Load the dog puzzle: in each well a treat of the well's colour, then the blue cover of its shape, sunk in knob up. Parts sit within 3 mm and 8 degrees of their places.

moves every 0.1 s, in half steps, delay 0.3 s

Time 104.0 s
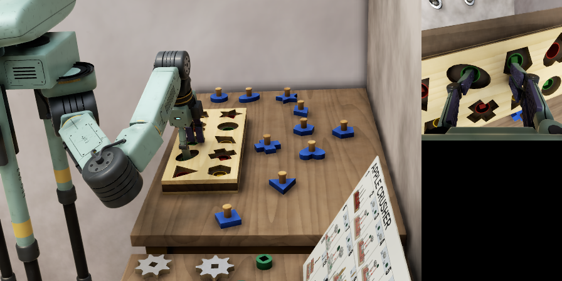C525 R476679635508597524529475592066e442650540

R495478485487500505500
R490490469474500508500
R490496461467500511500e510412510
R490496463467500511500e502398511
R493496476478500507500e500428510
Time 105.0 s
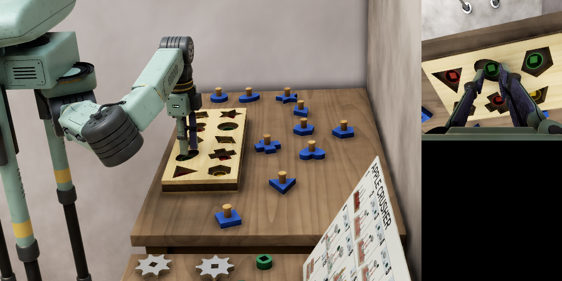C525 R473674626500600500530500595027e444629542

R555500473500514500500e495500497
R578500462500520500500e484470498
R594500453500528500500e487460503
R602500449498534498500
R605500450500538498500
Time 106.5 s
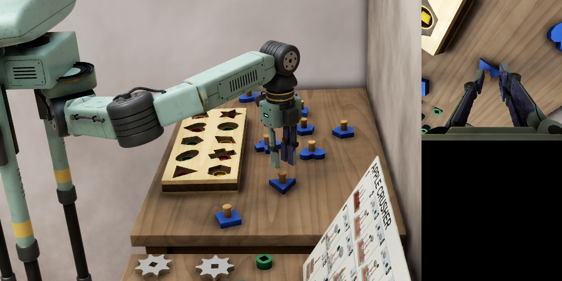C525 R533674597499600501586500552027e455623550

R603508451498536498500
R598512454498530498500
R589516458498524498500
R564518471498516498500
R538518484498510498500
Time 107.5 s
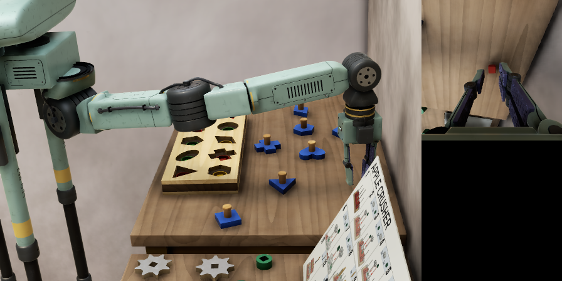C525 R572679578500600500599500510027e482629575

R500518500500494500500
R500526500500494500500
R500526500500496500494
R498518500
R498510500
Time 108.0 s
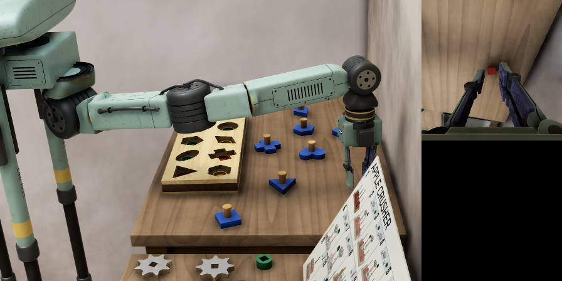C525 R572681578500600500599500513027e482629575

R500504500
hold
R500500500500500500492
hold
hold
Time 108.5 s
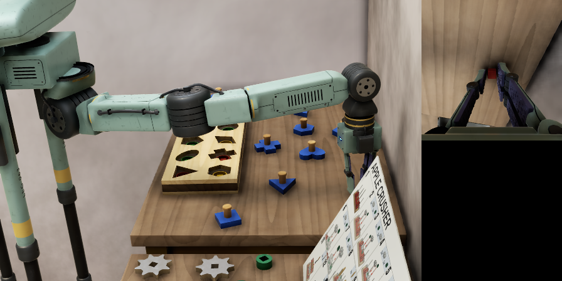C525 R572685578500600500599500514021e482631574

hold
R500498500
R500486500500500500496
R500470502
R492446510
R478430524
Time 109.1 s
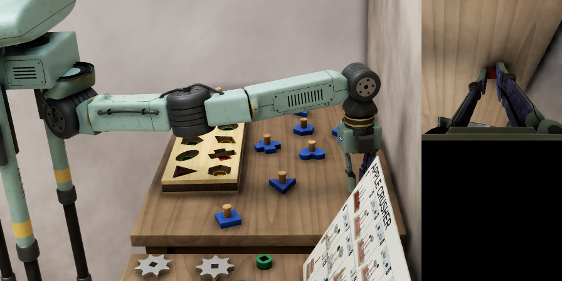C525 R572684578500600500599500514015e482631574

R455432543
R435448563500502500500
R424470573500504500500
R419484580502504502500
R416494582503506503500
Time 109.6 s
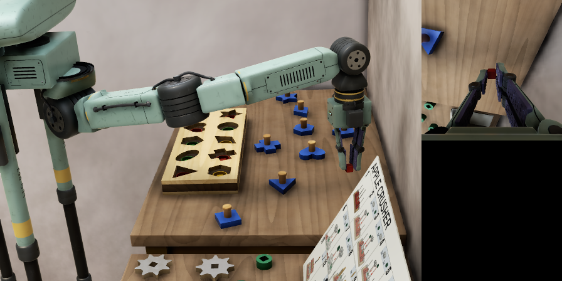C525 R565670585500600499599500514015e478624571

R416500584502506502500
R416500584502506502500
R419502580502506502500
R418500584502508500500
R418500582502510500500
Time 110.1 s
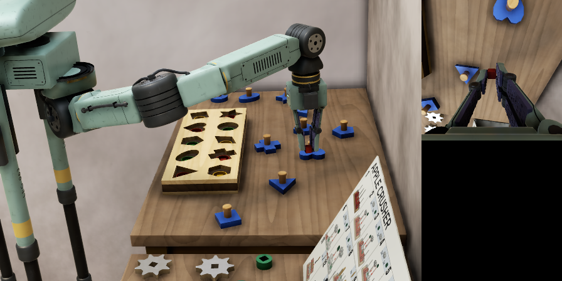C525 R545667605501600499600499509015e467619561

R416500584502510502500
R416502584502510502500
R418500584502510502500
R418500582502508500500
R416500584502508500500e523510515
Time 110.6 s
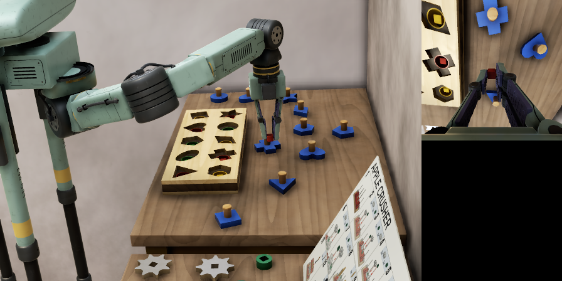C525 R524667625501600499600499502015e463615559

R418500582502508502500e530514521
R418502584502506502500e532500532
R418502584502506502500e536498541
R418500582e545510547
R421504581502504500500e544504553
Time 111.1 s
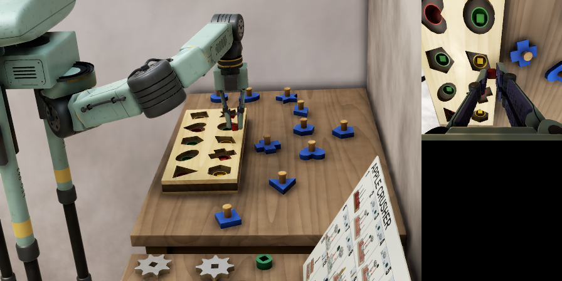C525 R503667646500600500600500495015e466613562

R424512575
R431518569500502500500e540500558
R455524545502502502500e538528539
R478524524502502502500e528534523
R492516506
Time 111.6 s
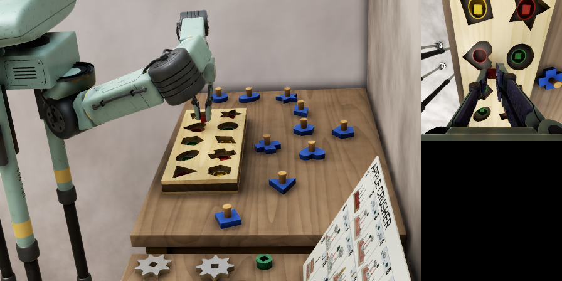C525 R482669666501600500600499491015e476612575

hold
hold
R502500500
hold
hold
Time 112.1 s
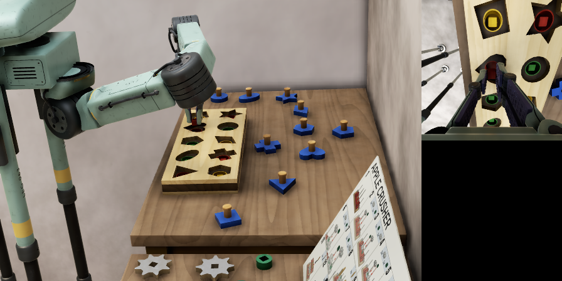C525 R477673671500600500600500490015e482616581

R500508500
R500514500
R500520500
R502518500
R500512500
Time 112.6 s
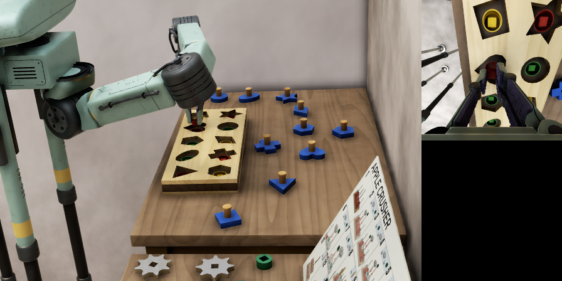C525 R478674671500600500600500490015e482616581

R500506500500500500510
R500502500500500500507
R500502500
hold
hold
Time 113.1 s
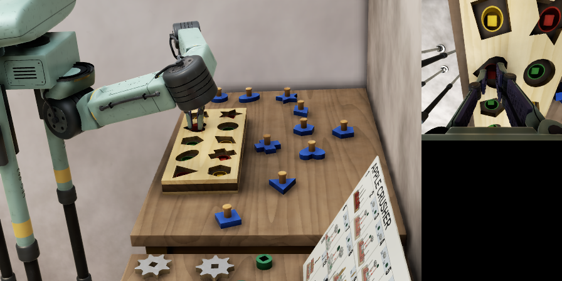C525 R478677671500600500600500490017e482618581

hold
R502488498
R509476496500502500512
R532470485500506500500
R557470474500512500500
R580476463500518500500
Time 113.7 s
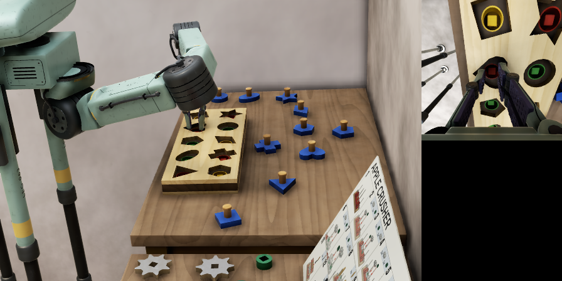C525 R478676671500600500600500490023e482618581

R594484457500522500500
R598494454500528500500
R601500453498534498500
R601502453498536498500
R600504455500534498500
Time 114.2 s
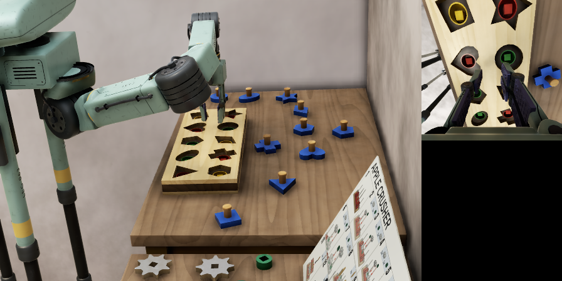C525 R493670664499600500598501479035e479617575

R591512459500526500500
R580518465500522500500
R557522476498516498500
R529522488498508498500
R511514496
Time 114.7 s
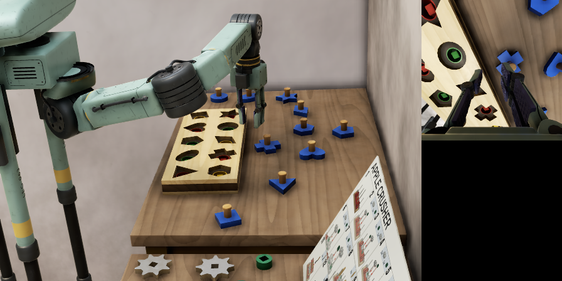C525 R518670653499600500588501453035e477618572

hold
R500500502500500498500
R498500502
hold
R500502500
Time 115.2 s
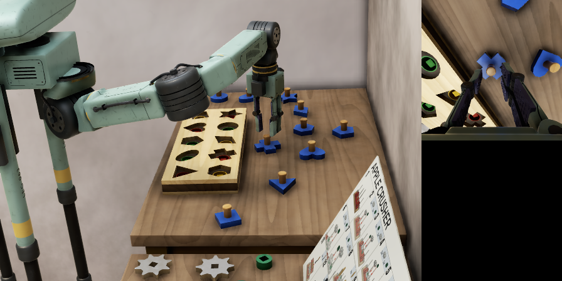C525 R526675649500600500584500446035e478620573

R500510500
R498522502
R498530502
R498530500500500500490
R500522500
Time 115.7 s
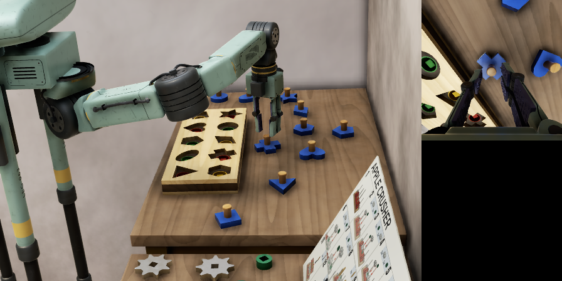C525 R526675649500600500584500446035e478621572

R500512500
R500504500
hold
R500500500500500500475
hold
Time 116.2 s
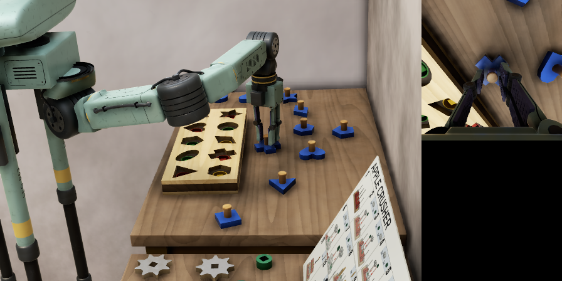C525 R525681649500600500584500446025e479623572

hold
hold
hold
hold
R500498500
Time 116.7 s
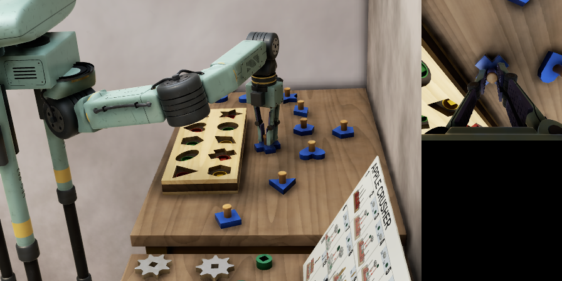C525 R525681649500600500584500446018e479623572

R500490500
R498474500
R495450497
R488430489
R474430478
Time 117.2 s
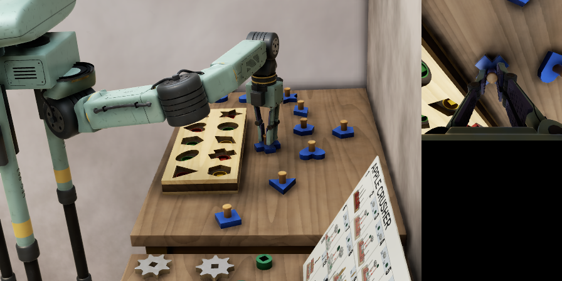C525 R525681649500600500584500446017e478623572

R457442464e465484464
R440466450500498502500e453494446
R426484436500496502500
R421498433500496502500
R421506433500496502500
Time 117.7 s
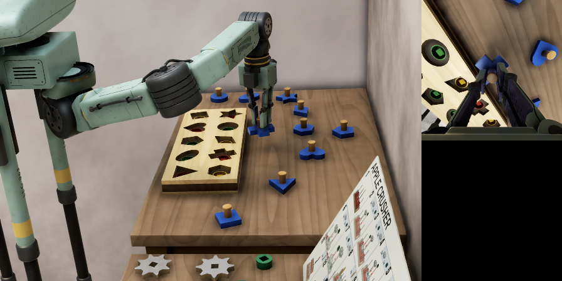C525 R520666645501600500584499446017e473617568

R427514441
R438520449500498502500
R458524466
R481524483
R495516495
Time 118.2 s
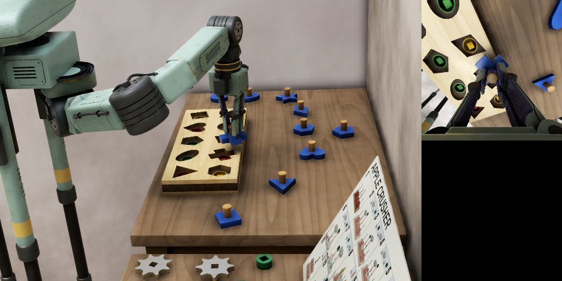C525 R501665629501600500586500449017e456618552

hold
R500500500
hold
hold
R500504500
R498508500500498500500
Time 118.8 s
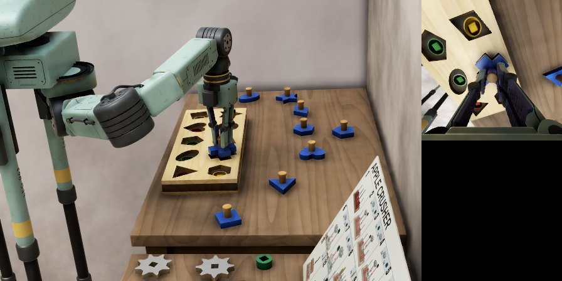C525 R496670624500600500586500449017e450621547

R498512500
R498512500
R500514500
R500514500
R500512500
R500508500500500500512
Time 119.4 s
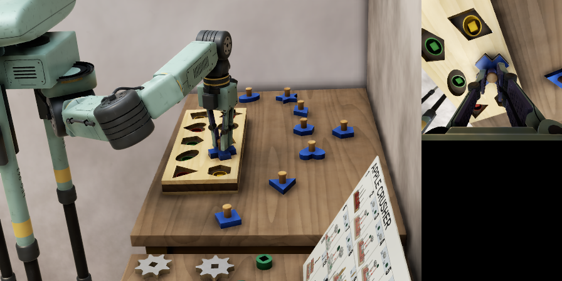C525 R495672624500600500586500450017e450622547

hold
R500502500
hold
hold
hold
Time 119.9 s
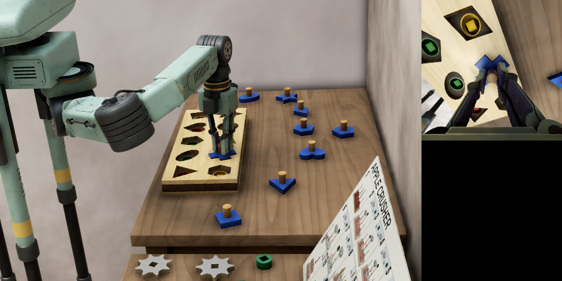C525 R495674624500600500586500450021e451623547

R500486500
R502470498
R514454501500506500500
R530450505500514500506
R561460512500526500500
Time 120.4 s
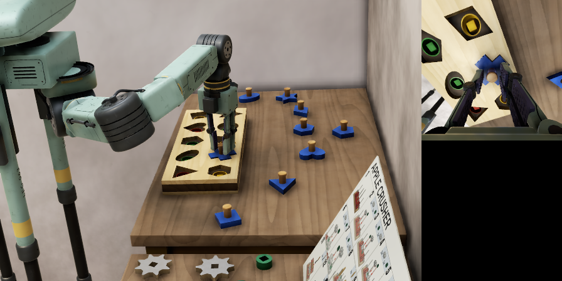C525 R495673624500600500586500450029e451623547

R591476516500536500500
R611490519500540500500
R615498519500542498500
R616500520500542498500
R616504520500542498500
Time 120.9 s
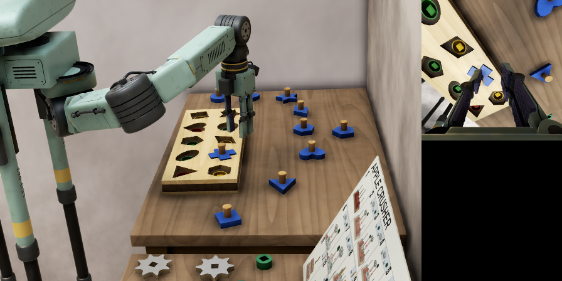C525 R509664627499600500575501434035e456616553

R615510519498542498500
R615518519498544498500
R599532516498542498500
R583548512500540498500
R552550507501532496500
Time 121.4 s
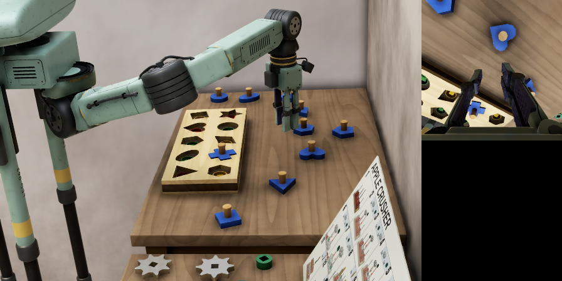C525 R539664631499600500546501411035e472614568

R524540503498524498500
R506522501498514498500
hold
R500502500
hold
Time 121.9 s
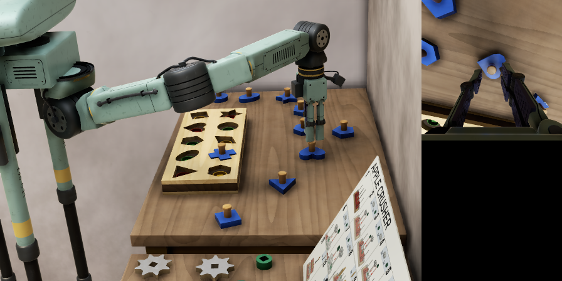C525 R553674634499600500519500402035e482619579

R500502500
R500512500
R500522500
R500530500
R498530500500500500489
R498522500
